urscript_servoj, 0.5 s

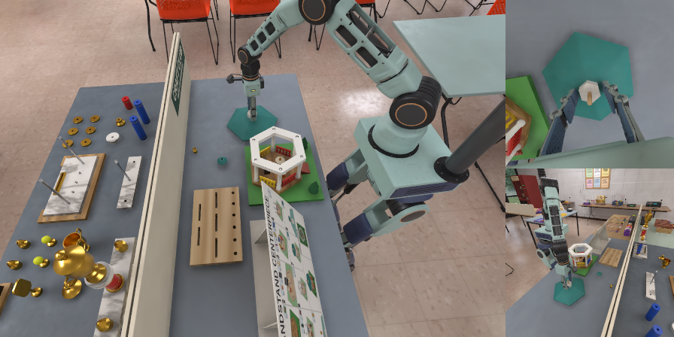R joints 38 52 -9 88 10 41 -54, 428 -388 836, 0 0 -100, 5 -100 0, 54. Torso joints 391. Base. Camera 522 497 1659, -6 -57 -82, -99 13 -2
servoj([0.6679, 0.9101, -0.1518, 1.5367, 0.1824, 0.7109, -0.9511])
rq_move(156)
set_torso([0.391])
set_base([0.000, 0.000, 0.0000])

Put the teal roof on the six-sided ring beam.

servoj([0.6678, 0.9087, -0.1518, 1.5369, 0.1820, 0.7111, -0.9506])
rq_move(206)
